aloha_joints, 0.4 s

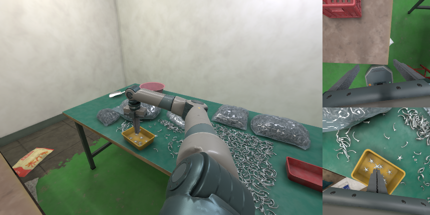R joints 34 76 -26 86 78 -97 87, 498 -676 63, 0 0 -100, -100 -8 0, 2. L joints 107 10 -89 81 106 -96 72, 616 -32 280, 0 0 -100, 0 -100 0, 128. Torso joints 606. Camera 90 -87 609, 34 -81 -47, -92 -39 0
[1.866, 0.166, -1.556, 1.406, 1.847, -1.679, 1.258, 1.00, 0.587, 1.328, -0.457, 1.494, 1.353, -1.695, 1.523, 0.01, 0.606]

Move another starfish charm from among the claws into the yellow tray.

[1.866, 0.167, -1.556, 1.408, 1.847, -1.678, 1.259, 1.00, 0.546, 1.277, -0.475, 1.494, 1.312, -1.638, 1.580, 0.00, 0.606]
